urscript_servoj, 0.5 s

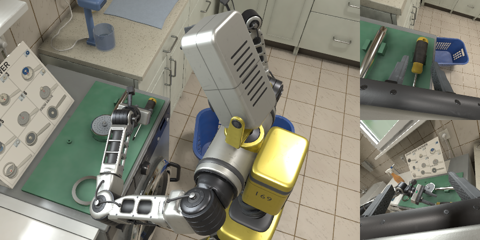R joints 6 42 54 132 -76 83 8, 348 -316 1193, 75 64 -15, 56 -75 -35, 110. L joints 58 13 -70 91 -110 52 -15, 447 -147 925, 13 -76 -64, -99 -16 -1, 46. Torso joints 414. Base. Camera -58 604 1996, 26 -57 -78, -89 -46 3
servoj([0.1008, 0.7292, 0.9351, 2.3120, -1.3312, 1.4491, 0.1444]) # right
rq_move(0) # right
servoj([1.0102, 0.2258, -1.2212, 1.5807, -1.9267, 0.8997, -0.2628]) # left
rq_move(149) # left
set_torso([0.414])
set_base([0.000, 0.000, 0.0000])

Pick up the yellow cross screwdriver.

servoj([0.9957, 0.1862, -1.2398, 1.5232, -1.9336, 0.8778, -0.2913]) # left
set_base([0.000, 0.000, -0.0003])
